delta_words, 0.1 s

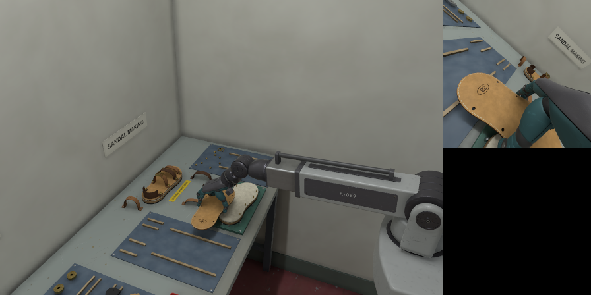R -39 881 1051, -1 100 0, -92 0 38, 90, tips 15 -4 122, 24 100 120, 6 101 122, -8 28 64, -16 31 56. Base. Camera 1758, 0 51 86, 100 0 0

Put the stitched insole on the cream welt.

R right 48 away 41 tipaway 0 close 15t500519501i500494502m500485501r500500498l500500501 B500500500
